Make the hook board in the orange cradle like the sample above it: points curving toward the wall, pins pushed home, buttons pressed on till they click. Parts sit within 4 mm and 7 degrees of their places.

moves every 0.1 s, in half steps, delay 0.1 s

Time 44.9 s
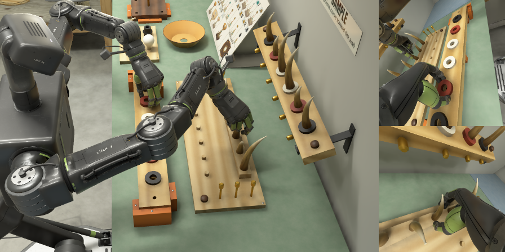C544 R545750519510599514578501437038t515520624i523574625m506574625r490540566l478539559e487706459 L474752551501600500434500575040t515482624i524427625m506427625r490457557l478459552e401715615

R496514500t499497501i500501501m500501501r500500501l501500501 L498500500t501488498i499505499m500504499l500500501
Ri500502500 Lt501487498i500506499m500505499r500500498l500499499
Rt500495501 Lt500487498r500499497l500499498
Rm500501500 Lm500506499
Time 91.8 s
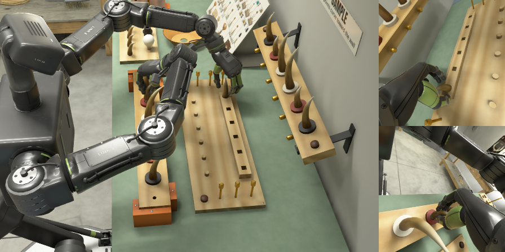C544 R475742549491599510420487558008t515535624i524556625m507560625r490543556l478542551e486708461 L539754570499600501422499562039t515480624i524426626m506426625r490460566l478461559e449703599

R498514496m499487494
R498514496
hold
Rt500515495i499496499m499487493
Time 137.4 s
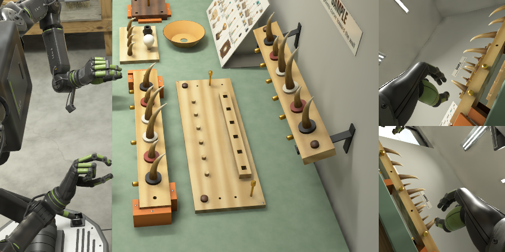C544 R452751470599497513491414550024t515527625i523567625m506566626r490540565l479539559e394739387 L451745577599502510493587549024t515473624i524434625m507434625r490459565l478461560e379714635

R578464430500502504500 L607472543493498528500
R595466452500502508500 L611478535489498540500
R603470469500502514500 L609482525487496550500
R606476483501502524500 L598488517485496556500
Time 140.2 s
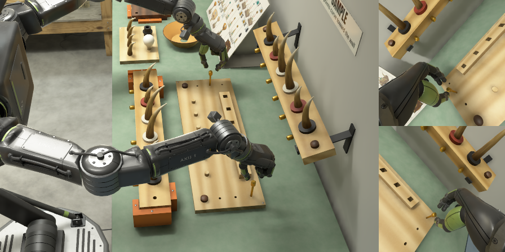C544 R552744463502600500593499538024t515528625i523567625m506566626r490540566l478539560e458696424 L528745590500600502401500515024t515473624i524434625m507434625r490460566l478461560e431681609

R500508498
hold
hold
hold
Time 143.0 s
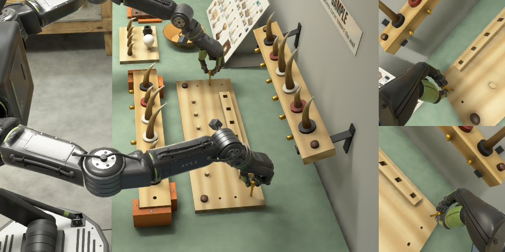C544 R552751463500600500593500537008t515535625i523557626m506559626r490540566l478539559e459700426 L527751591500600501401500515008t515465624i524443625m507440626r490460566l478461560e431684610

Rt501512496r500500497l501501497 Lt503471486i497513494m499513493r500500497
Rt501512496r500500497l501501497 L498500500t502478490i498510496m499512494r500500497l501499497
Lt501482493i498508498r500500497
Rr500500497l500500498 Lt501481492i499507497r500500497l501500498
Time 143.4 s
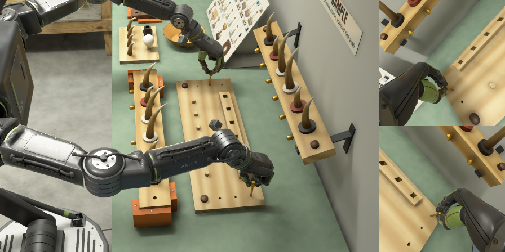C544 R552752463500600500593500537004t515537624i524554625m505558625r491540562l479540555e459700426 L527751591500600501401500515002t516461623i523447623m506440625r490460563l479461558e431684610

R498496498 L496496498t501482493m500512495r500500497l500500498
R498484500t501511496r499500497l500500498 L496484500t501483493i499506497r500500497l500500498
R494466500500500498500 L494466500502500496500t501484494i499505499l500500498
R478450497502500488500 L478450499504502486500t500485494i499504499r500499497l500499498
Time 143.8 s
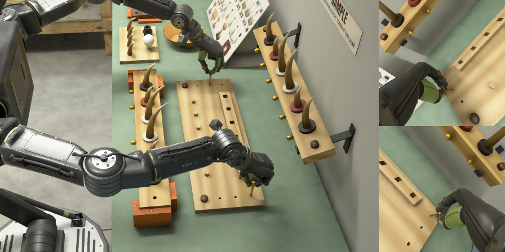C544 R552751463500600500593500537004t515537624i524554625m505558625r490540559l479540553e459700426 L527750591500600501401499515002t516461623i524448623m506440625r490460560l479460555e431684611

R458446491501498478500r500501499l500501499 L456444495503504474500t500487495m499511495l500499498
R442460487501496472500t500512496e456486407 L442458495505504468500t500488496i499503499m499510496l500499498e431478556
R436480490503494468500l500501499e450496411 L438480494505506466500t500489496i499502499r499499499e433504554
R434494494503494468500t501514495i498493498m500492497r500501499l500501499 L442496493505508466500t500487496i499503499m500510496l500499499e431536554
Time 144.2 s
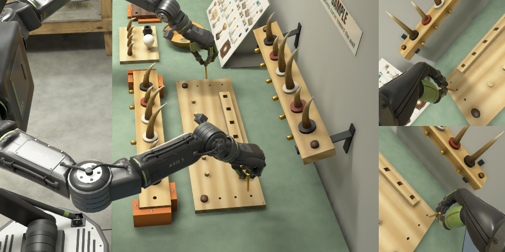C544 R545741462514599500592486538004t515537623i524554625m505558625r490541557l479541552e452696410 L520741591517599504403516517002t516461623i524447624m505440625r490459557l478459552e419677620

R434498494503494466500t501516494i498492497m500491496 L444500491505508464500t500486494i498504498m500511495r500498499e427560552
R428500492503492462500r500502499 L438500494505506462500t500485494e421580548
R422498490503492460500e426554438 L432498496507506458500t499487495i499504498e415584542
R422498488503492458500t502515495e425564448 L432498498509506456500t500486495i499505498e415574528
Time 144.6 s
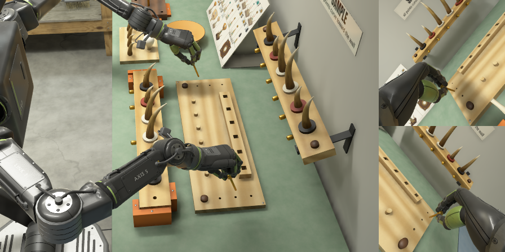C544 R532740460540591503583462542004t515537623i524553625m506558625r490542556l478542551e438700393 L508740589543590506412541523002t516461623i523447624m505440625r490457556l478458551e402689632

R426500486501494458500 L436500498509506458500t500485494m500512494e424560516
R430502488499496460500t501514496i498494498 L440502498511504460500e430546512
R434502490499496460500t501513496m500492497 L442502497511504462500e440534506
R432504488499496460500t501512496i499495498m500493497 L440504496511504462500e450520503
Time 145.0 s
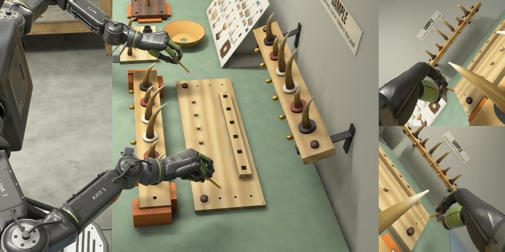C544 R516740458566575506565439545004t515537624i524554625m506558625r490543556l478542551e422710383 L495739588569571509430564530002t516461623i523447624m505440625r490457556l478458551e385702637

R430502488499496458500t501510497i499495498m500494498 L438504496511504460500e460506503
R428502488499496458500t501507498i499496499m500495498e444520483 L436504494511504458500
R422506488499496456500t500506498i499497499m501496498e448518487 L428508490511504456500t499485494
R414508488499498452500t500505498e458512491 L418512486513504454500
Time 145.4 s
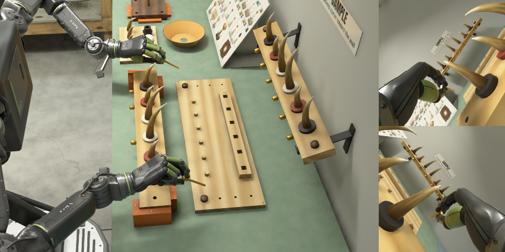C544 R501739456586551508542423548005t515537624i524554625m506559626r490543556l478542551e409715378 L482739587588547511453579538002t516461623i523447624m505440625r490457556l478458551e375705637

R404510492499498452500t500504499i500498499m500497498l500500501e466512495 L407514480513504454500
R394516499499498454500m500496498r500500501e472520499 L399522471513502458500
R390522507497500462500t501507498i499497499m500495498e478528505 L395528459509500468500
R388526515497500472500t501509497m500494498 L399532449505498480500
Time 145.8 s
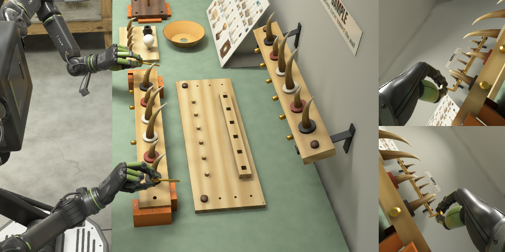C544 R480741455598519510512414550006t514536624i524554625m506559625r490543556l478542551e400717376 L462741583598514511482587547002t515461623i523447624m505440625r490457556l478458551e372709637

R393532525500502482500i499496499r499500499 L410534436504498488500
R401538539500502490500l501500499 L428538420504500494500
R413544554500502494500t501508498 L450540405504500496500t498486494m500513494
R432552572500502494500t501507498i499497499m499495498 L471540395502498496500
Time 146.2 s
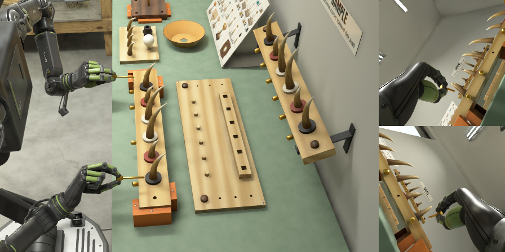C544 R456746461599505511499414550005t515536624i524554625m507559625r490543556l478542551e395726379 L442748569599503511492587549002t515461623i523447624m505440625r490457556l478458551e373721633

R456554585498500494500t501506498 L491538388
R482552590498500496500i499498499m500496498l500500501 L505534388502500498500e534596429
R504542578t501505498r500500501 L513530392502502498500e536584425
R519526552500500498500t501506498m500495498 L521528401
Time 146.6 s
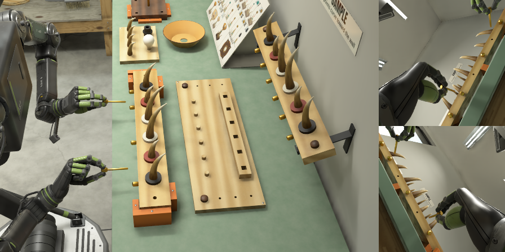C544 R445757478599501510495414551005t515536624i524554625m506558625r490543556l478542551e391746391 L438756545599500512494587550002t515461623i523448624m505440625r490457556l478458551e378743620

R523512525t501509498i499496499m500494498 L526522421t499484494
R514504508t501511497i499496498m500494497 L529514451500502500500
Rt500509498i499496499m500495498r500500499 L525506477
Rt500507498i499497499m499496498l500500499 L514502492t498486495i499503499
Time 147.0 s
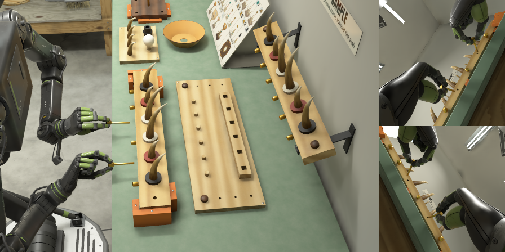C544 R449761486599499510494414551005t515536624i523554625m507558625r490543557l478542552e393752398 L443760528599499512495587550002t515461623i523448624m505440625r490457556l478458551e384755606

Rt500506498i499498499l501500500 Lt498491497i500501500m501511495
Rt500504499i500498499m500497499r500500501
Ri500499499r500500502l501499502 Lt498491497m500510495
Rm500496498 Lt498491497i500499500m499508496
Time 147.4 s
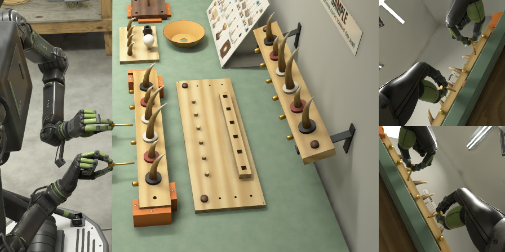C544 R449761486599500510494414551005t515536624i523554625m506558625r490542556l478542551e393752398 L445761527599499511495587550003t514462624i523448624m507440625r490457556l478458551e385756605

Rr500499502 Lt498492497
R504500502l500500501 L502500504m500509496
Rt500506498i499498499 L504500504
Lt499491497m500510495
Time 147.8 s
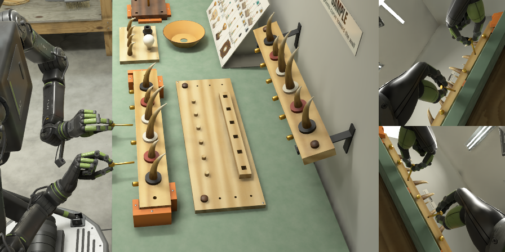C544 R449761486599500510495414551006t515535624i524554625m506558625r490542559l478541553e393752398 L445761527599499511495587550004t514462623i523447624m506440625r490457556l478458551e385755606

Rt500507498i499497500m500495498r500501499l501500499 Lt499490496i500501500
Rt501508498r500501498
Rt501509498i499496499m500494498r500501498l500501498
R502498502500502500500t500507498m500495498r500501498 L502498498502498498500t500489497m499511496
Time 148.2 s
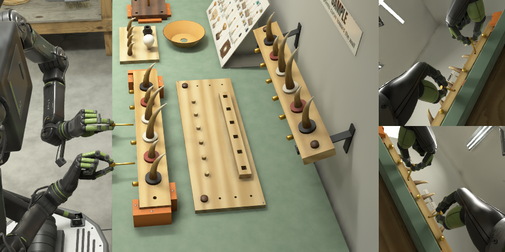C544 R450761486599500510494414551005t515536624i523554626m506558625r490542558l479541553e393752398 L445761527599499511495587550004t514462623i523448624m507440625r490457556l478458551e385755606

R504498504500506498500t500505498i500498499m500496498 L504500496502494494500t500488496m499511495
R506498504500508496500t500504499m500497499r500500501l501500501 L506500496500494492500
R506498504500508496500t500503499i500499500r500499502l501499502 L506500496500496494500t500489497
R504500502500506498500t500504499r500499502 L504500498500496496500t499490497i499500500
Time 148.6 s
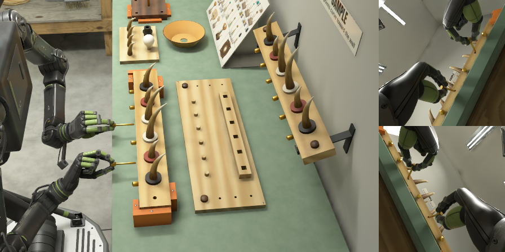C544 R450761486600498507495414551006t515535624i524554625m506558625r490543557l478542552e393753400 L446761527599495514497586550003t514462623i523448624m507440625r490457556l478458551e386757603

Rr500499502l500499502 Lt499491497m499510495
Lt499492497i500499500m499508496
Rt500503499 L500498500t499493497
Rt500502500m500498499r500500501l501500501 Lm500509496
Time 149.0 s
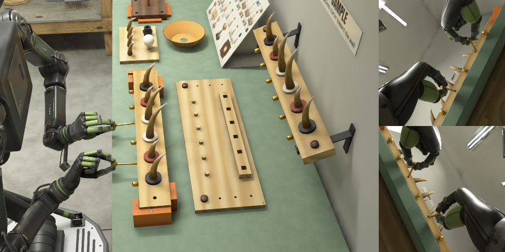C544 R451761486600497504496414551006t515535624i524554626m506558626r490541560l478540554e393755401 L447761526599494516497586550004t514462624i523447624m506440625r490457556l478458551e386758602

R500498500500498500500r500500502 L500500500500502502500t500492497
R500498500500494498500i500500499r500499502l501500502 L500500500500504504500t500488496i499502499m500510495
R498500500500492496500t500502499r500499502 Lt500487496i499503499m499511495
R498500500500492498500 L502498502
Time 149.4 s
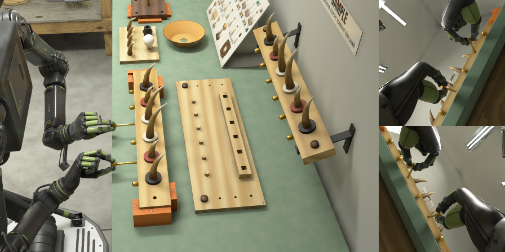C544 R451761486600497506494414551007t515534625i524554625m506558626r490541562l479540556e393754400 L446761526599495514497586550004t514463623i523447624m507440625r490457556l478458551e386757603

Rr500500501l500499501 L506498502t500487496
Rt500506498i499499500m500497498 L512498502
Rt500509498i499498500m500496498r500501498l500500499 L510498502t500488496i500502499
Rt501510497i499496499m500495497r500500497l501500498 Lt500489496m500510495
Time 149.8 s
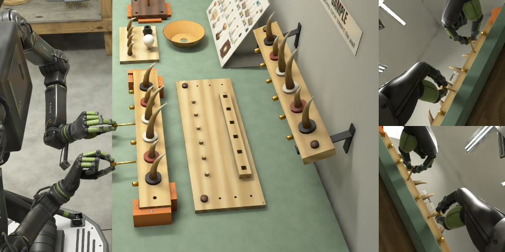C544 R450761486599496510492414551007t515535624i524554625m506558625r490541563l479539557e394753399 L448761526599495514497586550004t514462624i523447624m506440625r490457556l478458551e386757603

Rr500500497l501501498 Lt500490497i500501500
Rt500507498m499495498r500500497l501501498 Lt500491497
Ri499497499l500500498 Lm500510496
R502500500500498498500t500506498r500501498l500500498 Lt499491497m500509496
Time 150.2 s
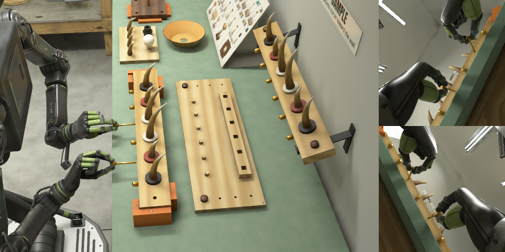C544 R450761486599496510492414551005t515536624i524554625m506559625r490541560l479540555e394753399 L448761526599495514497586550004t515462624i524446625m506440625r490457556l478458551e387757603

R504500500l500501498 Lt499492497
R508500500500498498500i500498499r499501499 Li499500500
R512500502 Lt499493498m499508496
R510498502
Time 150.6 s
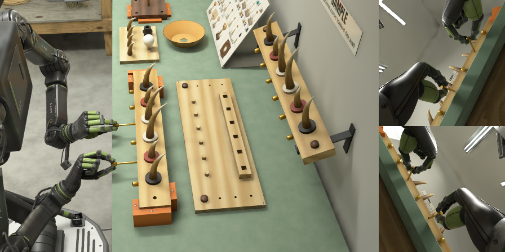C544 R451761486599495511490414550005t515536624i524554625m506558625r490542558l479541552e395753399 L448761526599495514497586550005t515463624i523446625m507440625r490457556l478458551e387757603

Rt500508498i499497499 Lt499491497
Rr500501499l500500499
hold
R502500500t500507498r500501499 L502498500i500501499
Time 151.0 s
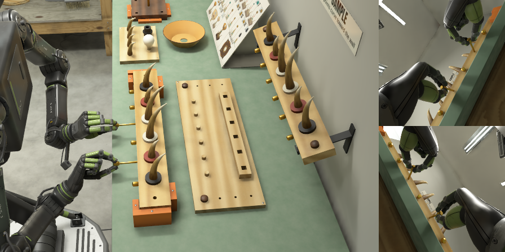C544 R453761487599494511490414550005t515536624i524554625m506558625r490542557l479541552e395753400 L448761526599496514497586550005t514463624i523446625m506440625r490457556l478458551e387757603

R512500502 L510498500i500502499m500509496
R526498503t499506498 L520500501t500491497
R540498505i500498499l500500501 L530500505t500490497
R546500505r500499501 L536498505
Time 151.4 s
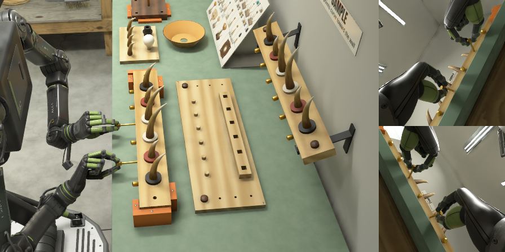C544 R455761487599494511489414550005t515536624i524554625m506558625r490543557l478541551e397753400 L450761526599495514497586550004t515463624i523446624m506440625r490457556l478458551e388757603

R542500505 L538498505
R534498505t500507498i499498500 L536498505
R526498503 L530498503
R518498502r500501499 L522498503
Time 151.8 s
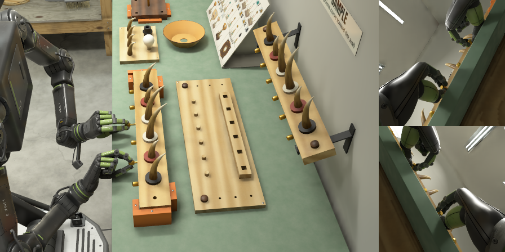C544 R464761488599494511490414550005t515536624i524554625m506558625r490542558l478541552e401754402 L458761527599495514497586550004t515463624i523446624m506440625r490457556l478458551e391756603

R510498502 L516498502
L512498502
L508500502
Rt500508498i499497499l501501499 L508500502t500488496m499510496
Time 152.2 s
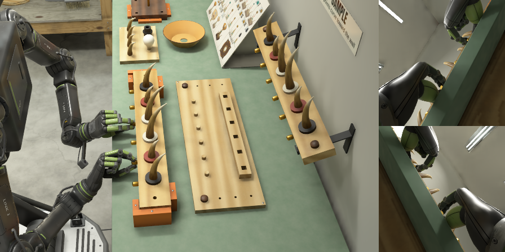C544 R466761488599494511490414550005t515536624i523554625m506558625r490543557l478541552e402754403 L462761528599495514497586550004t515463624i523446624m506440625r490457556l478458551e393756602

Rt500507498r500500499 Lt500487495i499503499m499511495
Ri500498499 Lt500486495
Rt500506498m500497499 Lt500488496m500509496
R504500500t500502500i500499500m500499500 Lt500495499i500501500m500504499
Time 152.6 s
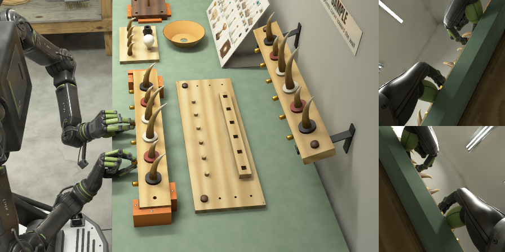C544 R466761488599494511490414550005t515536624i523553625m506558625r490543556l479542551e402754403 L462761528599495514497586550003t515462624i523447624m505441625r490457556l478458551e393756602

Rt500499500i499501500m500501500r500500501 L504498502t500501500i500499500m500499500
R502500500t500497500i500503500m500503500 Lt500503500i500497500m500497500e508496502
R500500500t500495500i500505500m500505500 L502500502t500504500i500495500m500495500
R490498498t500492500i501513500m500509500r500499502l500498503 L492500500t500508500i501489500m500492500r500502504l501502502
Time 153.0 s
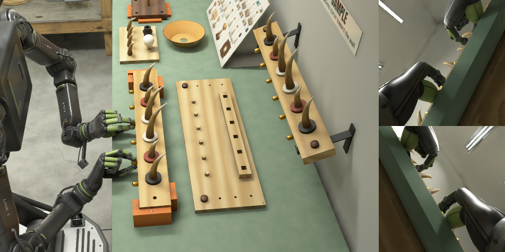C544 R466761488599494511490414550008t515534624i523555625m506560625r490543557l479542551e402754403 L462761528599495514497586550007t515464624i523445624m505439625r490457556l478458551e393755602

R478496497t500495500i500511500m500505500r500497504l500499503 L478498499i501490501m501496500l500501503
R456490491500500502500t500496500i500507500r500498504l500498506 L454488499500502500500r500502507l500502506
R434478486i500501500m501500500 L430478502500502502500t501504501
R429460480500500504500t500499500r500500502l500500503 L426460508500502504500t501502500r500500504l500500502
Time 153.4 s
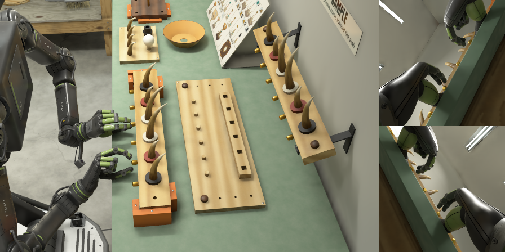C544 R462760487599495511490414550024t515528624i524567625m506567625r490540561l478540555e399753401 L458760528599496514497586550023t514471624i524434625m506433625r490459561l478460555e391755604

R437446474500502506500r500500502l500500502 L434444514500504504500r500500502l501500502
R455452477500502506500t500501500r500500502e485468464 L452450513t500499500m500500501r500500502
R476466487500500504500r500500502 L472466509498502500500
R492482494r500500502l501500501 L488482506l500500501
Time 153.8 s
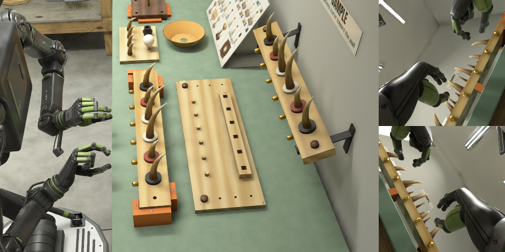C544 R448751482599500510494414550024t515527624i524566625m507567625r490540563l478540559e393747392 L443750530599499512495586551025t515473624i524434625m506433625r490460565l479461558e384751611

R498494498r500500502 L498494502500500500500
hold
hold
hold
Lt500503500i500496501m500502498
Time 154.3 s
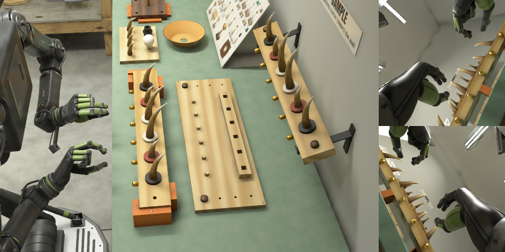C544 R447749481599500510495414550024t515528624i524566625m507567625r490540566l479539560e393745391 L442748531599499511495586550024t515472624i524434625m506433626r490459566l479461559e383751612

Lt500514502i498484503m499514489
Lt499527501i497471501m499522472
Lt500532499i494469498m500518460
Lt500526497i494478496m501508467
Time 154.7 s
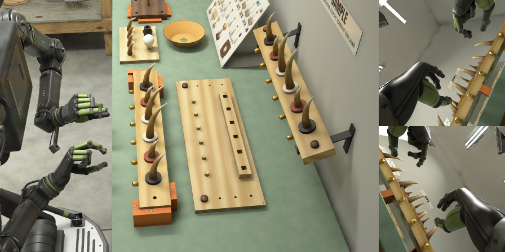C544 R447749481599500510495414550024t515528624i524566625m507567625r490540566l479539560e393745391 L442748531599499511495586550045t515492626i522410628m505453604r490459566l479461559e383751612

Li495489497m501500480
Lm500500491
hold
hold
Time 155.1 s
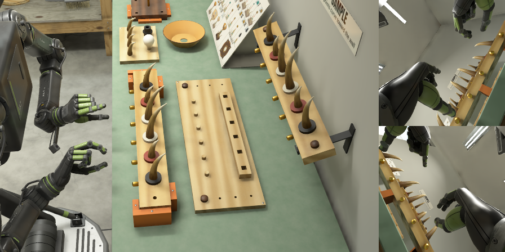C544 R447749481599500510495414550024t515528624i524566625m507567625r490540566l479539560e393745391 L442748531599499511495586550071t515512623i516396624m506456575r490459566l479461559e383751612

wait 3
Rt500498501i500504501m500498499
Rt500488502i498515503m499489491
Rt500474502i497528502m498481475
Rt500467499i494531498m499482462
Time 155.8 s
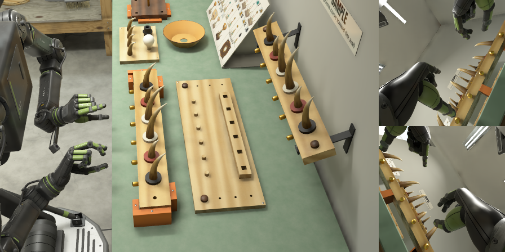C544 R447749481599500510495414550033t515520626i523577628m506558619r490540566l479539560e393745391 L442748531599499511495586550071t515512623i516396624m506457575r490459566l479461559e383751612

Rt501473496i495523495m499491464
Rm501498480
Rt500494498i498505498m501499490
Ri498504498m501499495
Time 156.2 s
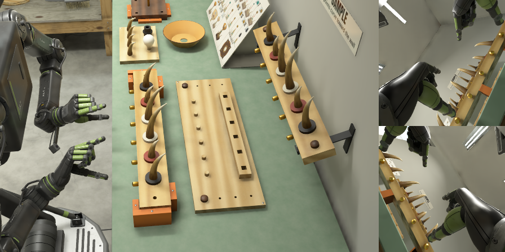C544 R447749481599500510495414550070t516489623i517602625m505545578r490540566l479539560e393745391 L442748531599499511495586550071t515512623i516396624m506457575r490459566l479461559e383751612

hold
hold
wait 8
R498500482t500515501i499490500 L508496516500500502500t500485501i499511501
R497500460500500502500t500517499i499488500 L517492536500500506500t500484500i499512501
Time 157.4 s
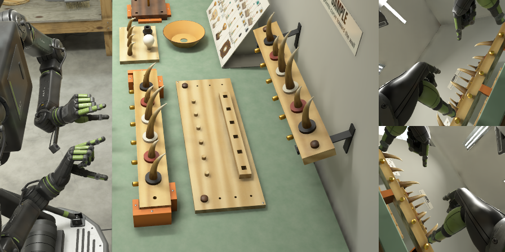C544 R447749481599500510495414550070t515488623i516602625m506544574r490540566l479539560e393745391 L442748531599499511495586550071t515512623i516396624m506457575r490459566l479461559e383751612

R502498430498500504500t500515496i500489498 L532486563500500508500t500486497i499512499
R514494408498500504500t500511490i500489487 L544482585498500512500t500491492i500511490e498424564
R544486405498500504500t501511485i501488483 L551480599498500514500t501488484i501513482e494406570
R574476418500502506500t501511487i501490486 L553478605500500516500t501490486i501510485
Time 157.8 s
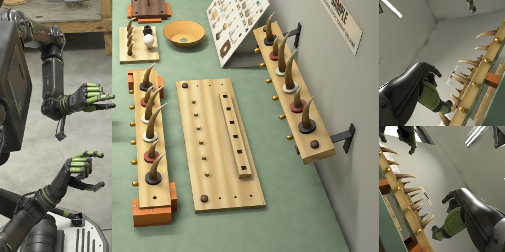C544 R447749467599502511496414551041t515508619i515585622m506544574r490540566l479539560e393732382 L448746543599505511490586550043t515493621i515413623m506457575r490459566l479461559e382740622

R597470442500502506500t501511492i501491494 L555478607500500516500t501489491i502509493
R609468465498500508500t500504499i500497501m500500499r500500499l500500499 L555478607498500516500t499498499i500501501m500500499
R618472481494500518500t501504500i501496500m500499500r500500501l500499500 L555480607500500518500t501489497i502510497m500500497r500500498l500500499
R622478491493502530500t500506498i501493497m500500499r500500499l500500499 L559482603501500522500t500497499i500504499m501500500r500500501l500500501
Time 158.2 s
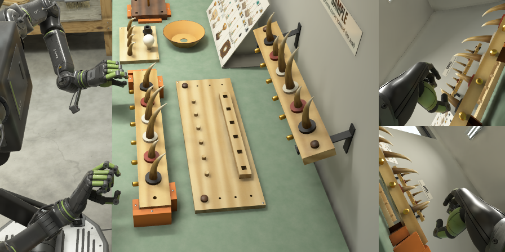C544 R467743453599507511500414552022t517521607i516573608m506544574r490540566l479539559e397717376 L460742566598517511480584550025t516481607i517425609m506457575r490459566l479461559e377718634

R614490499491500544500t500502499i500498499m500500501r500500501l500500501 L568490592499500534500t501498499m500500501l500500501
R600502503489498556500t500502499i501494498m500500499r500500499l500500499 L574500578499500546500t500503500i500501500r500500501
R572508508489498552500t500498501i499502501m500500501r500500501l500500501 L561504550499502548500t500494498i501509496m500500498r500500498l501500498
R548508511491496544500i500502501 L549508527499502542500t500499500i500499500m500499500r499500500l501500500
